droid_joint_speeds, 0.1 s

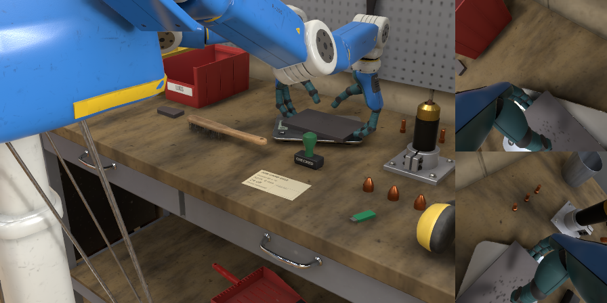R joints 51 8 -15 44 24 -92 97, 663 -95 57, -14 61 -78, 12 -77 -63, 73, tips 15 1 125, 21 89 126, 4 89 125. L joints 49 8 -26 53 32 -93 126, 645 36 57, 6 -63 -78, 12 -77 63, 72, tips 15 -1 125, 20 -88 126, 4 -89 125. Torso joints 799. Base. Camera -335 -849 550, 57 70 -43, 77 -64 -3

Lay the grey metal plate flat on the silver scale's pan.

[-0.04, 0.15, 0.06, 0.08, 0.05, -0.08, -0.13, 0.19, 0.000, 0.000, 0.000, 0.001, 0.018, 0.000, 0.002, 0.030, 0.012, -0.14, 0.18, 0.07, 0.28, 0.03, -0.14, -0.07, 0.19, 0.000, 0.000, 0.000, 0.002, -0.023, -0.002, 0.003, -0.034, 0.007, -0.001, 0.000, 0.000, 0.00]
